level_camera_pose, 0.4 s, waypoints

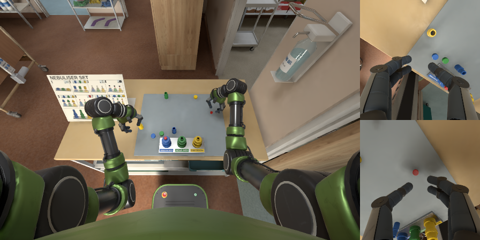R 215 741 507, 2 100 -2, 82 -3 -57, 29, tips 0 -23 145, 12 23 146, -12 22 146. L -242 662 340, 0 100 -1, 84 1 55, 33, tips 0 25 146, 12 -25 147, -12 -25 147. Base. Head 0 60. Camera 1652, 0 87 50, 100 0 0
R554685377502600498582497443029t500500500i500500500m500500500 L440666335500600499584501555033t500500500i500500500m500500500 B500500500 E500500

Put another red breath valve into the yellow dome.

R552686380503600499584497446034t500497501i500502501m500502500 L427665338500600500569500572034
